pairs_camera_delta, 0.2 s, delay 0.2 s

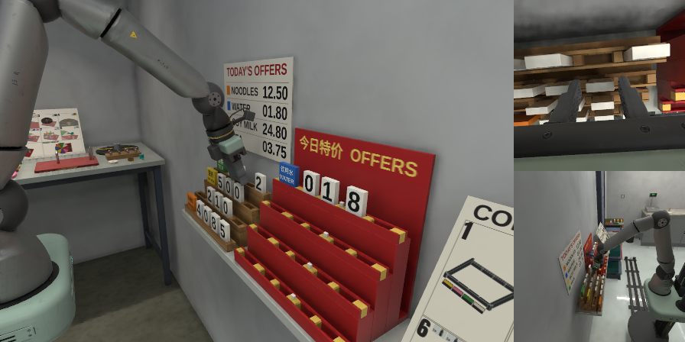R -50 18 826, 30 85 44, 53 24 -82, 44. Base. Camera 408, 0 -96 -28

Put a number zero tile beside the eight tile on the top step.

position x=+0 y=+26 z=+8 rotation rx=+0.1 ry=-0.1 rz=+0.0 | base forward=+0 left=+0 turn_left=+0.0
